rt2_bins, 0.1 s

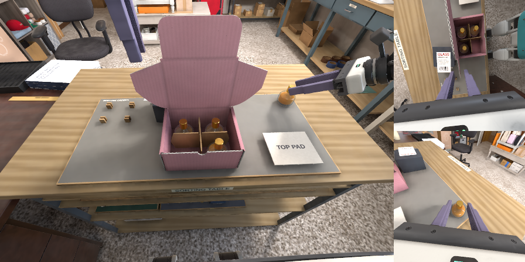R 591 -364 84, 55 55 -63, 70 -71 0, 48. L 496 100 259, 0 -5 -100, -100 1 0, 30. Base. Head -3 50. Camera 147 -4 413, 64 -4 -77, -6 -100 0

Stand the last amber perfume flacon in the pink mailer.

0 130 130 125 128 128 128 159 128 128 128 128 128 128 195 128 128 128 128 128
